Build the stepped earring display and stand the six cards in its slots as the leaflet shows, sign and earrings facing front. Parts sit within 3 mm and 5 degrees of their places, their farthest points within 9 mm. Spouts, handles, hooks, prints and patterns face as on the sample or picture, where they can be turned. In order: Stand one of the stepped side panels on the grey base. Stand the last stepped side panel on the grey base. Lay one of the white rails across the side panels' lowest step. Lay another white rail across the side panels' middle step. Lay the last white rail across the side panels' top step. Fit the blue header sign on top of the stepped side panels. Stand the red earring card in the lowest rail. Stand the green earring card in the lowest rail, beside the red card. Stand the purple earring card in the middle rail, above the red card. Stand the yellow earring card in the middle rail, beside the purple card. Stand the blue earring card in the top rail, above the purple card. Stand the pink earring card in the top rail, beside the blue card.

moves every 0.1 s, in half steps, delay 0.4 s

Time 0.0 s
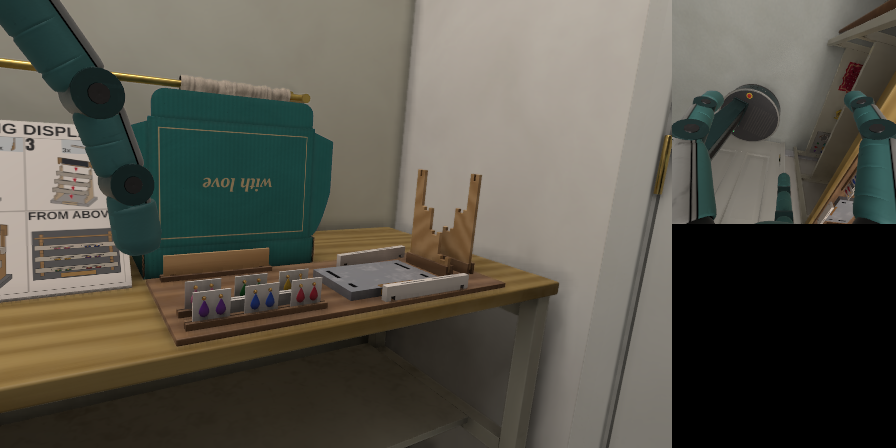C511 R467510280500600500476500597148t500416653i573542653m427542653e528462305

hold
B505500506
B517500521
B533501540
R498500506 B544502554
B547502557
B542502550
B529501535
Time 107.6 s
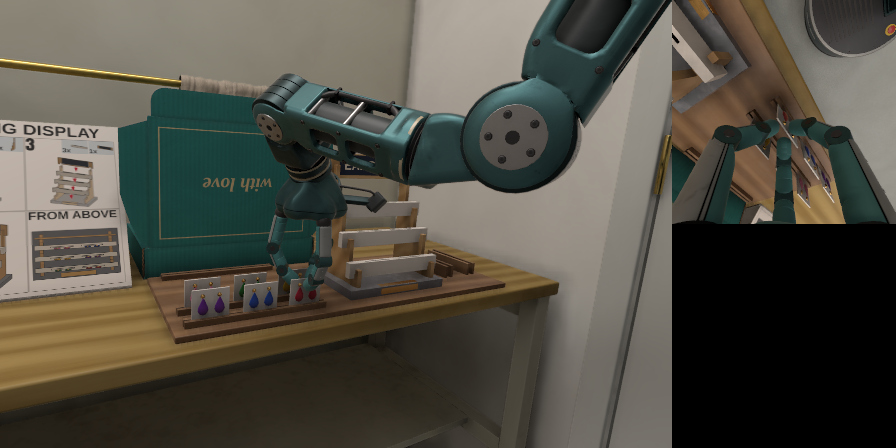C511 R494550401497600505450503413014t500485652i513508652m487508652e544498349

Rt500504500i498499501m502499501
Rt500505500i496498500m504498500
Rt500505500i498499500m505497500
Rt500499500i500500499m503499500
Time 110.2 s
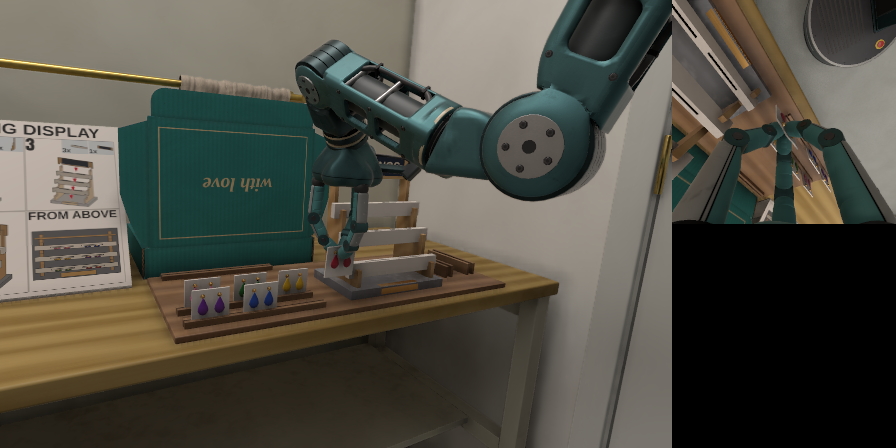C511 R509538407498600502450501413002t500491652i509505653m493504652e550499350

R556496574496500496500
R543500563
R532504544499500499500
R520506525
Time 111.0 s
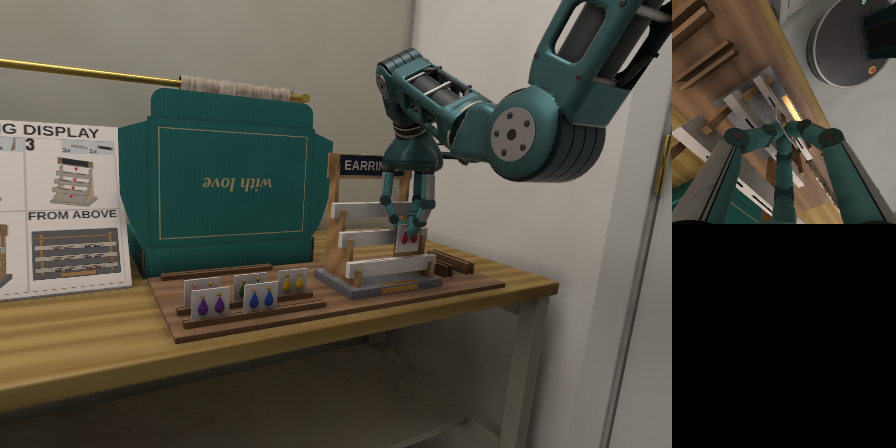C511 R535534432502600496450497413002t500491652i509505653m493504652e555496364

hold
hold
R500504500
R499508501
R497510500
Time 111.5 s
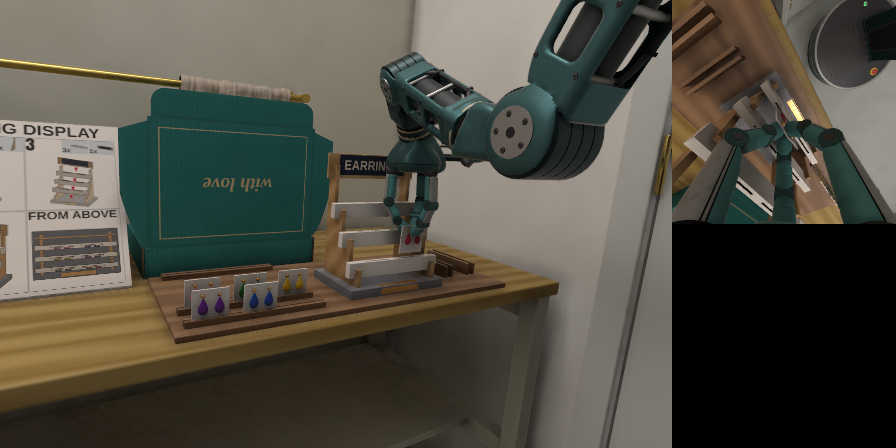C511 R537534434502600496450497413002t500491652i509505653m493504652e556496365

R499510499
R501510499505500503500
R501508499519500510500
R501506499530500516500
R502508496534500520500
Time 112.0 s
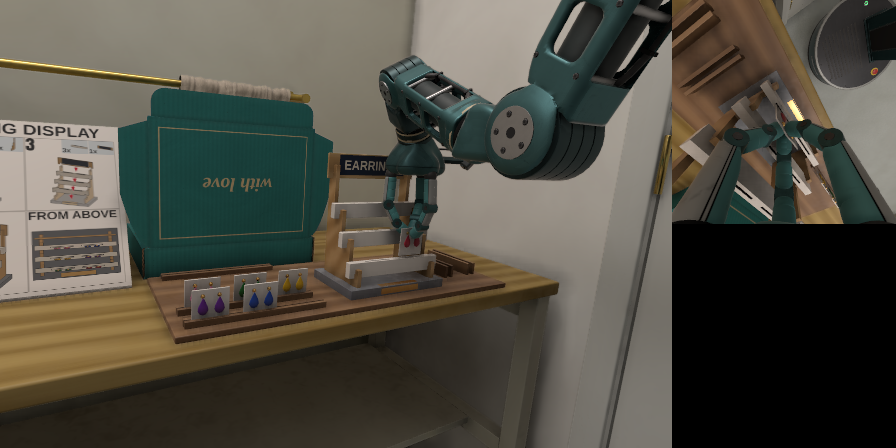C511 R537536434502600496450497413002t500491652i509505653m493504652e556496365

R502508496530500519500
R500508497519500512500
R500508500510500505500
R500506503
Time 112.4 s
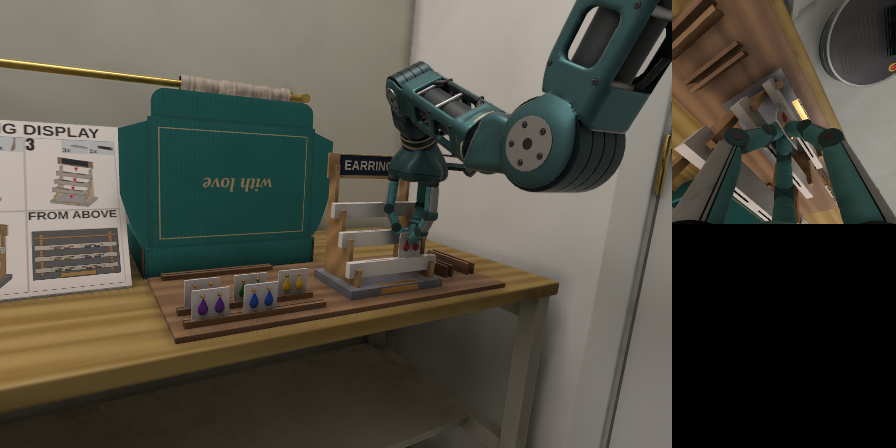C511 R537538435496600507450504413002t500491652i509505653m493504652e559499358

hold
hold
hold
hold
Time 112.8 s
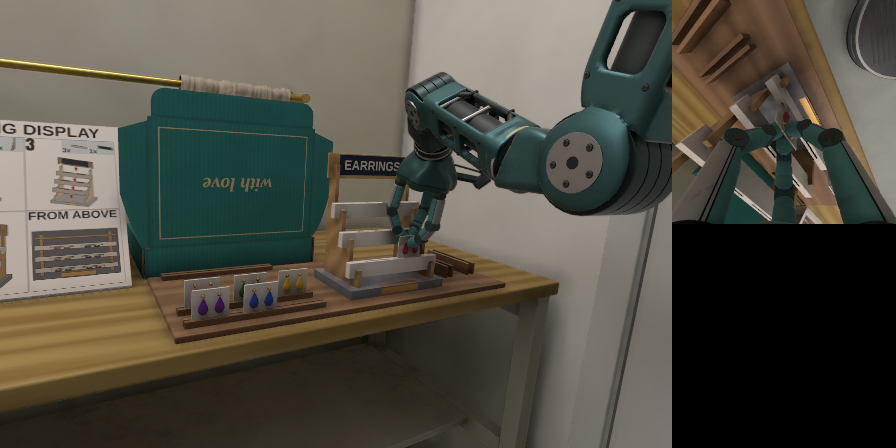C511 R537539434487597522450513415002t500491652i509505653m493504652e564502349

Ri494497497
R501504499t500500499i497498498m501499499
Rt500496500i501501499m497502500
Rt500494501i503502500m495503501
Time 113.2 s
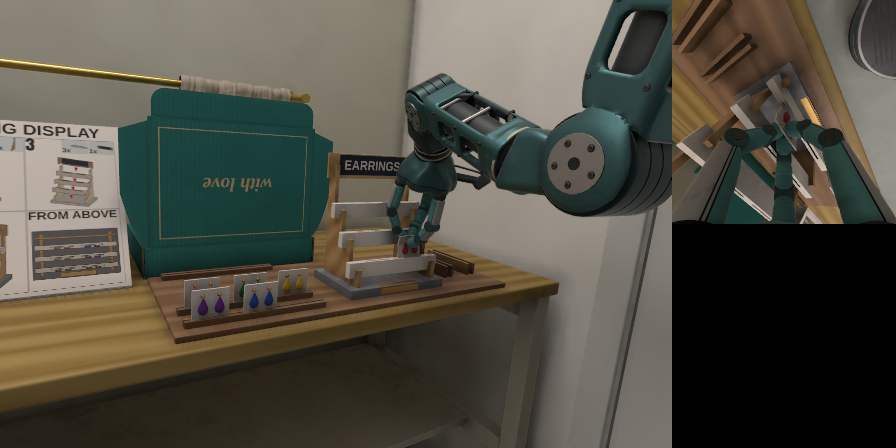C511 R537539435487596523450514415002t500492652i509505653m493504652e564502349

Ri503502500m495503501
Ri503502501m495503501
Rt500499500m498501500
Ri501500500
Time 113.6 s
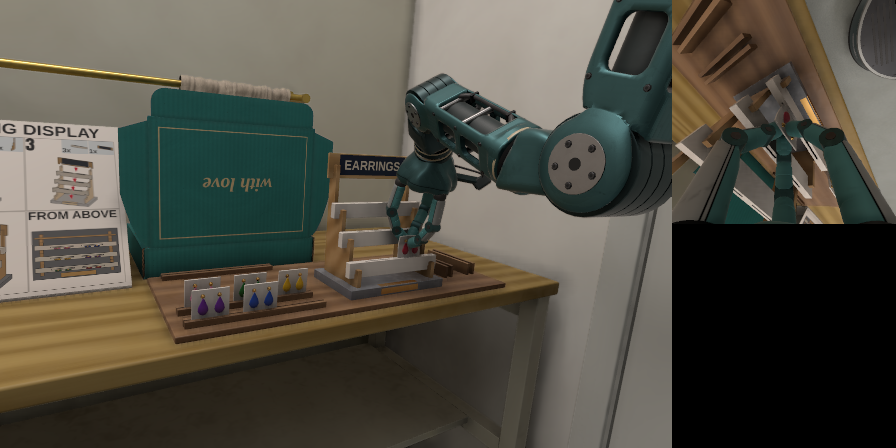C511 R537539434487596523450514415004t500490652i510506652m492505652e564502349

hold
hold
R500498500m499501500
R500494500
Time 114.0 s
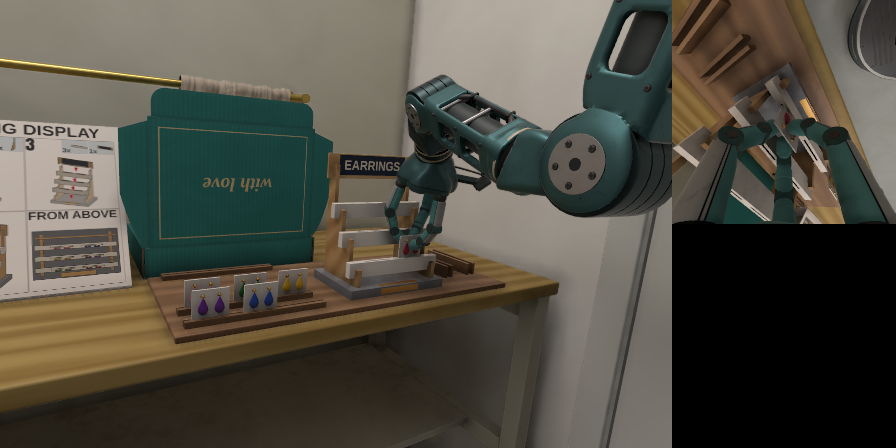C511 R537539434487597523450513415012t500486653i513507653m488507652e564502349

R500486500
R499480499t500497500i503502500m497502500
R493476493m498501500
R485478486t500497500i502501500m498501500
R478486482497500500500
R473492476496500498500
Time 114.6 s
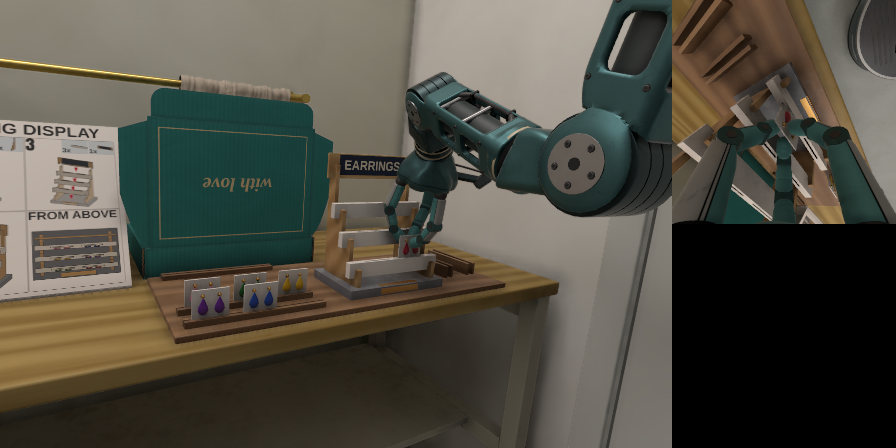C511 R537538434487597523450513415013t500486653i513507652m487508652e564502349

R463496468496500498500
R453500459496500498500
R438502449495500497500
R425504441493500495500
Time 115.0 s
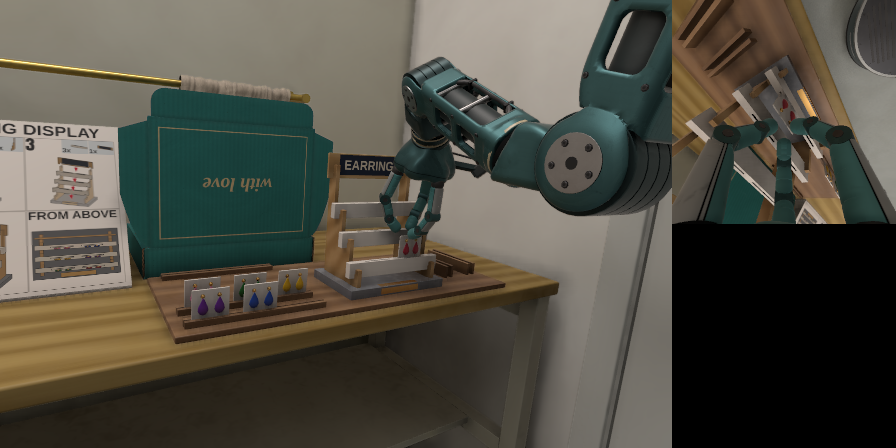C511 R535534432487597523450513415019t500482653i515509652m485509652e563502349

R414506440490500495500
R408510446490500495500
R403512452490500495500
R402514459490498495500
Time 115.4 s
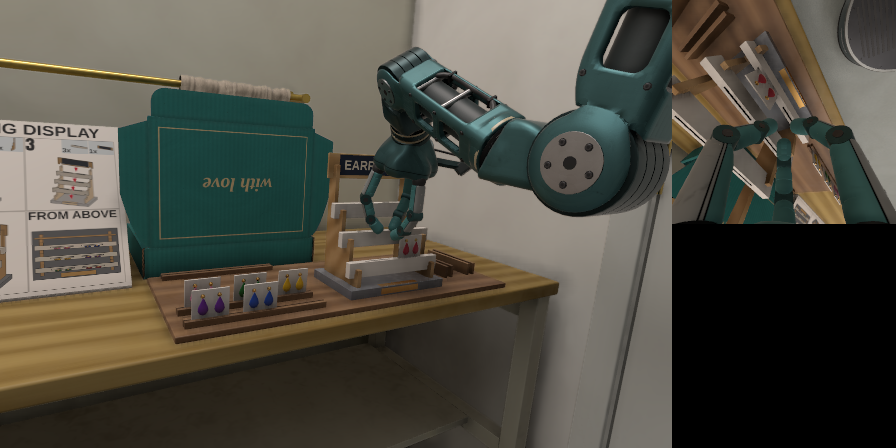C511 R525534423489598519450511414019t500482653i515509652m485509652e560502348

R398516465492498497500
R400518469492500497500
R404518474492500497500
R412518477493500498500
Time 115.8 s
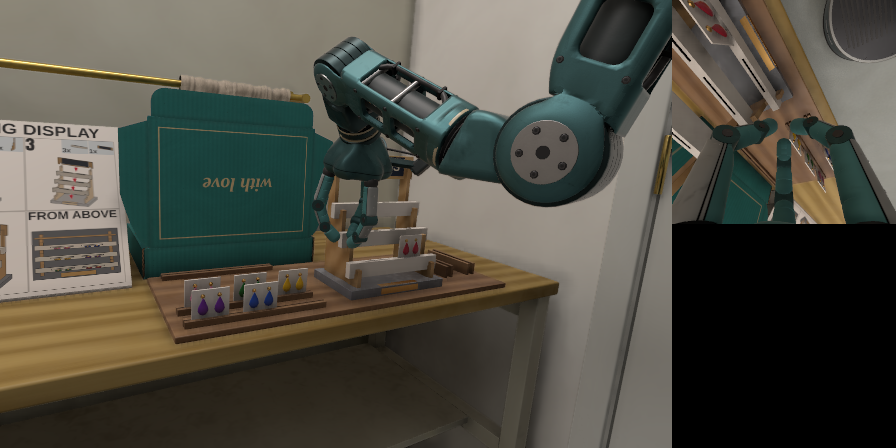C511 R506536412493599514450508414019t500482653i515509652m485509652e551500349

R430520482496500498500
R453520486497500500500
R475516493
R490510498
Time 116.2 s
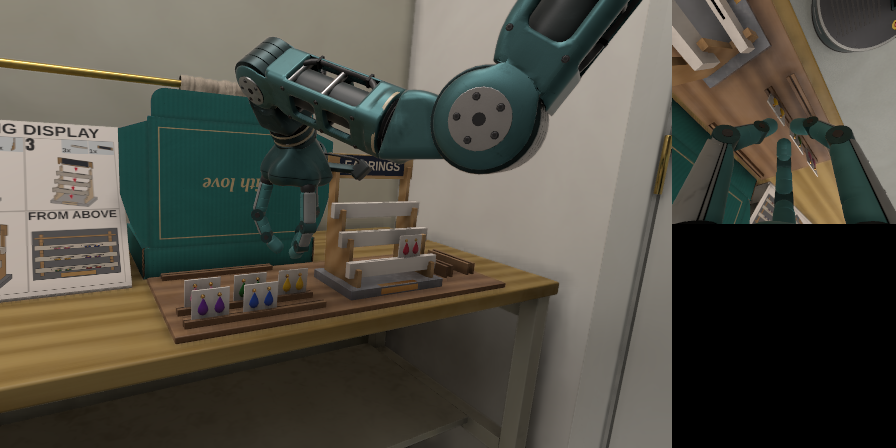C511 R486539405496600508451505413019t500482653i515509652m485509652e536493353

R497506500
hold
hold
hold
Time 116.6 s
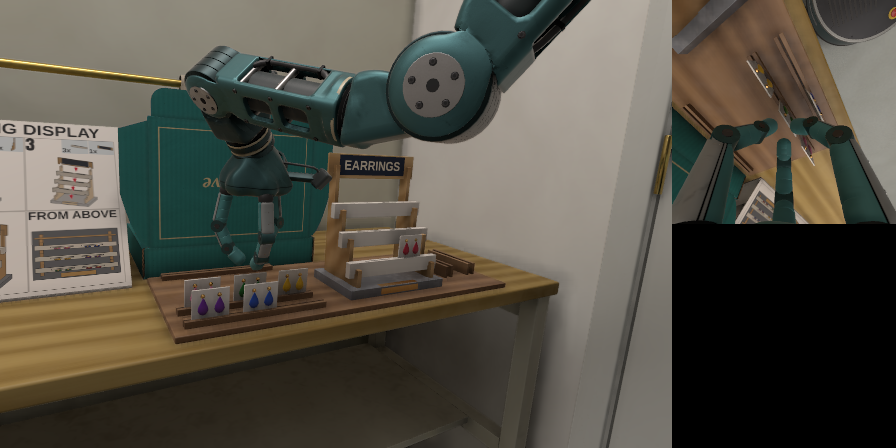C511 R475543402497600505451503413019t500482653i515509652m485509652e527488354

hold
R501512501
R500524503t500502500i499499500m502499500
R499530501t500504498i496498498m504498498
R500524500t500502500i499499500m502499500
